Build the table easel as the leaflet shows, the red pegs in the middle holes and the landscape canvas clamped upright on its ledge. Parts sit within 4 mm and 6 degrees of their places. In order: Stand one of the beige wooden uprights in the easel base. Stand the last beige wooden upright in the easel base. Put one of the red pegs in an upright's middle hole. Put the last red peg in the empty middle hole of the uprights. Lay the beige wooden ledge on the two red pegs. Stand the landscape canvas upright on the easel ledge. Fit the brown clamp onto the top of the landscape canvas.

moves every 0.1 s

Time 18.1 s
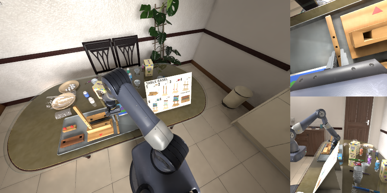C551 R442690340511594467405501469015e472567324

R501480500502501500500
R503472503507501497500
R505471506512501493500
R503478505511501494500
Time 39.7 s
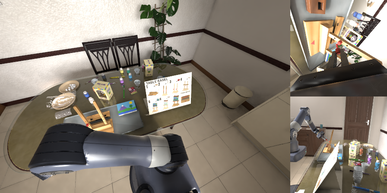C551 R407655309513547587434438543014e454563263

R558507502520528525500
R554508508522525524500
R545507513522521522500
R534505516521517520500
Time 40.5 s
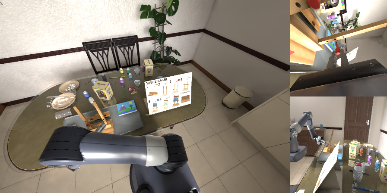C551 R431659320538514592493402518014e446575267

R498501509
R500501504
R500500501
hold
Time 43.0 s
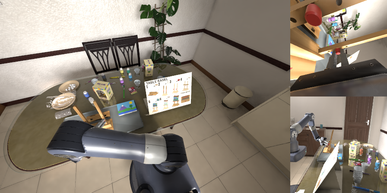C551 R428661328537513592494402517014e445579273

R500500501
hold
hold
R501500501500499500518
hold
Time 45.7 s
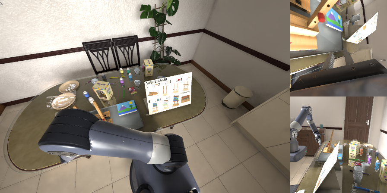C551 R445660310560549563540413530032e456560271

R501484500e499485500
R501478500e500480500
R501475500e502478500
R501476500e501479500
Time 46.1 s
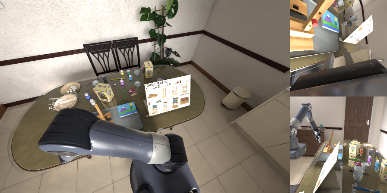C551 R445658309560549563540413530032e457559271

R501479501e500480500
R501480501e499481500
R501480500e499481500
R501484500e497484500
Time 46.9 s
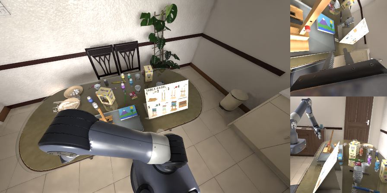C551 R445660310560549563540413530032e455560271

hold
hold
B501504500
B503514501
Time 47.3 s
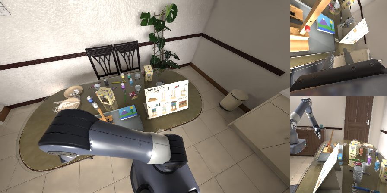C551 R445660310560549563540413530032e455560271

B505527502
B507538503
B508547503
B510555504
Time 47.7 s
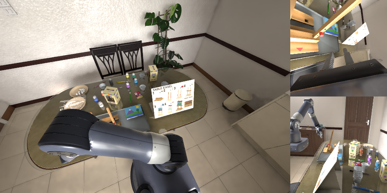C551 R445660309559549563540413530032e455560271

B510559504
B511561504
R501499500 B511561504
B510557504
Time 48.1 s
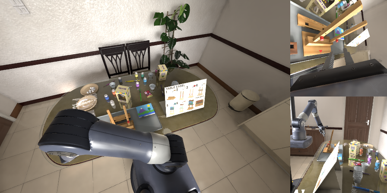C551 R445660310560549563540413530032e456560271

B509550504
B507541503
B505531502
B503518501
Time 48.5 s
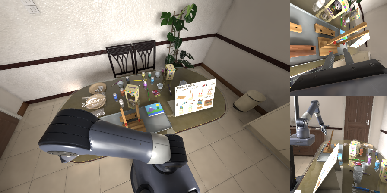C551 R445660310560549563540413530032e457560272

hold
hold
hold
hold
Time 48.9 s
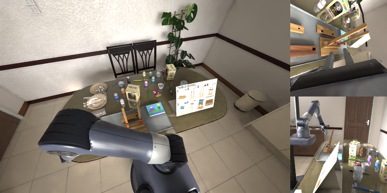C551 R445660310559549563540413530032e455560271

hold
hold
R502501502500508502490
R503502504499516504500
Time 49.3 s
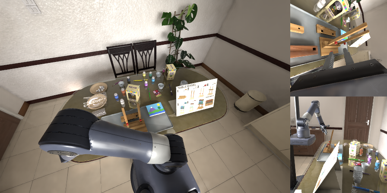C551 R445660310562550561542414528029e455561273

R503505512499524507500
R503507521500531508500
R503512533500536511500
R503515541501539515500
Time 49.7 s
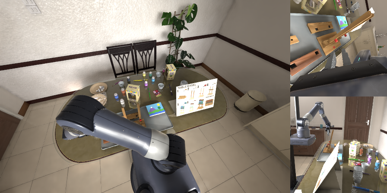C551 R446664319575559529561421504022e455564288

R506518548502540518500
R509520551504538521500
R514522551507537522500
R518524550509537523500
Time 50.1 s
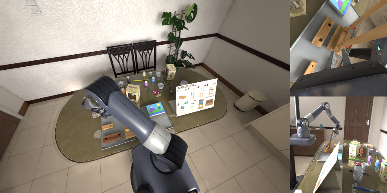C551 R449672337563577494571439465022e464566312

R523525548511535524500
R526526545514534525500
R527526537515531523500
R526526531516529521500
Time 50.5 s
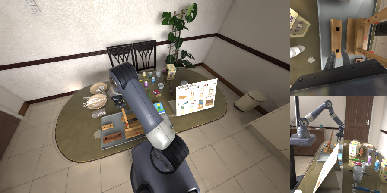C551 R461685359521597487552478417022e481561327

R519525520514523516500
R512523511510517511500
R505520503506509506500
R502516500
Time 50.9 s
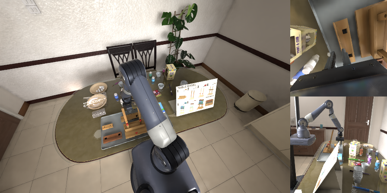C551 R466696365501600500529499404022e487563332

R501510499
R501504499500500500500
R501501499
hold
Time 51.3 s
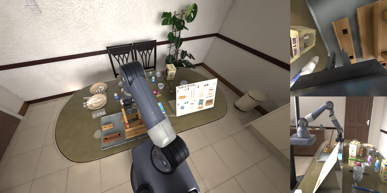C551 R466699365501600500529500404022e486565334

R501500499
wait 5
R500499499
hold
R501499499
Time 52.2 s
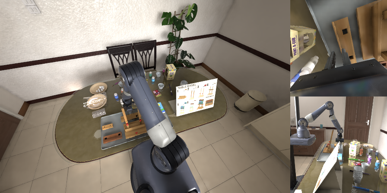C551 R466699365501600500529500404022e486565333

hold
hold
R501509495500500501500
R501518492
R501519494
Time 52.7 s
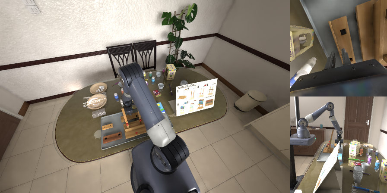C551 R466704363500600500529500404022e485567335

R501515497500501500478
R501509499
R501504500500500501500
hold
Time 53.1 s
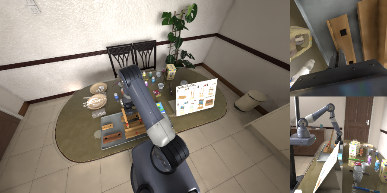C551 R466708363500600500528500404006e484571336

R501500499
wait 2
R501490499500499500500
R501479499500497500500
R501472501500491500500
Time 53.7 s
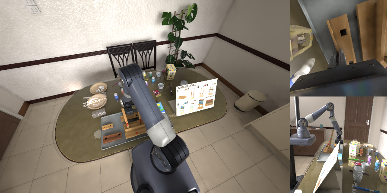C551 R466703363500600500530500405006e485567335

R501472501501486500500
R501479501501488500500
R500488500500493500500
R500495500500497500500
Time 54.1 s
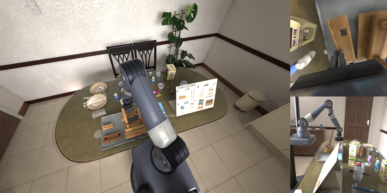C551 R466695363500600501546501411006e487561331

hold
hold
R501489501500494500500
R500478503501486500500
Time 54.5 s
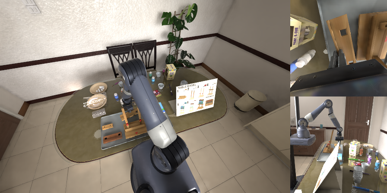C551 R466693364500600501550501413006e488559330

R498469506502479500500
R497461508502474499500
R495452511501467499500
R494447513501462499500
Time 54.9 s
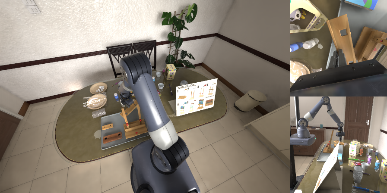C551 R465676368500600503580502440006e493550323

R494446512501460498500
R495446510500459497500
R496448506499459498500
R498450501498458498500
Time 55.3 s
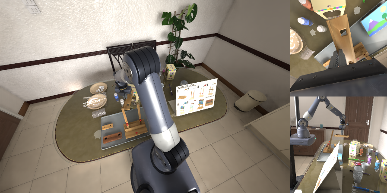C551 R462653372500600503600500497006e498542315

R502454495497458498500
R505459490497458498500
R508464484496458499500
R510468477495458499500
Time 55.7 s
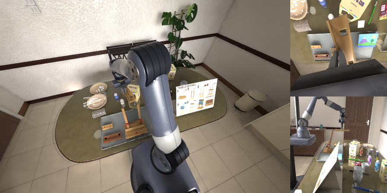C551 R463634368502600499581499558006e503536307

R514474471494459500500
R517479466494459501500
R519485462493458502500
R521491459493459503500
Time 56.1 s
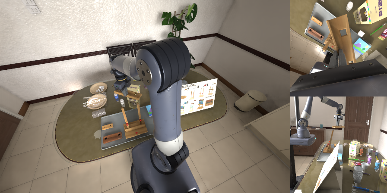C551 R470625354504600491531507595006e510530296

R519498462493463503500
R517504467493468503500
R512509476494474503500
R508512485496480503500
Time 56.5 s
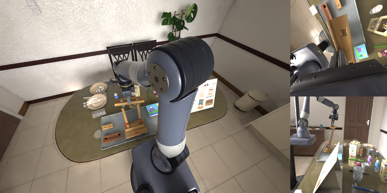C551 R477627340505598483481517597006e515527289

R504514492498489502500
R502514496
R501509498
R501504500
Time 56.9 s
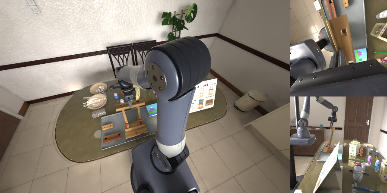C551 R478632337505598482472519594006e514528290

R501501500
hold
hold
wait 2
R501502499502500500500
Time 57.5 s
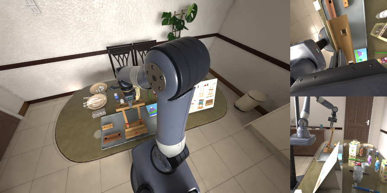C551 R478633337505598482472519594006e514528290

R502505499503499500500
R502505499
R502505499501500500500
R501508498
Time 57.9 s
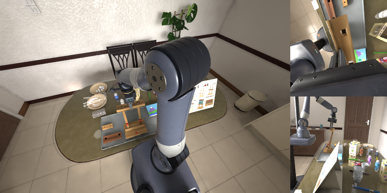C551 R478635337505599485471516594006e514528290

R501509498
R501505499
hold
hold
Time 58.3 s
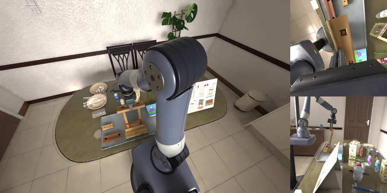C551 R478638336505599485471516594006e513528291

R502509498
R502520496
R502532495
R503540493
